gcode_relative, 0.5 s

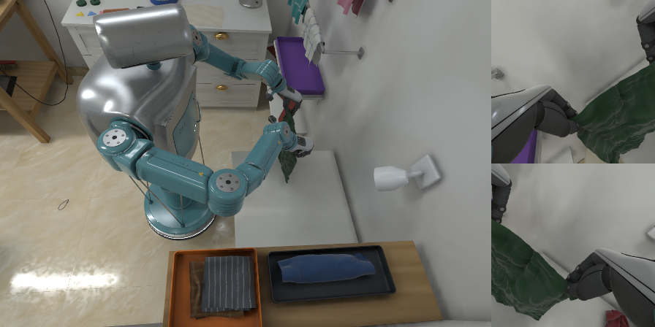R 562 42 267, 4 16 -99, 95 29 9, 0, tips 15 41 125, 22 50 126, 4 48 125. L 506 232 268, 12 -10 -99, -95 -29 -9, 0, tips 14 -40 125, 20 -50 126, 4 -47 125. Base. Camera 427 -540 1079, -5 51 -86, 97 23 8

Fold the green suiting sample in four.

T2 G91 G1 X0.0 Y0.0 Z0.0 A0.0 B0.0 C0.0 S0.4
